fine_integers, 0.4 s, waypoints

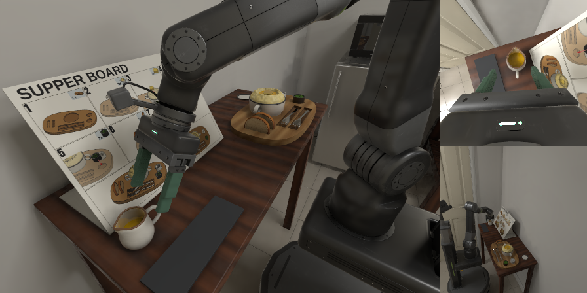R 385 384 100, 8 49 -87, 99 -16 0, 76. Base. Camera 122 530 365, 50 -67 -54, -81 -59 -2
38488,38404,9981,-20933,-17857,-5571,7649,0,0,0

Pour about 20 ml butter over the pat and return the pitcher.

36816,37368,14614,-20925,-17880,-5548,10049,-4,2,1
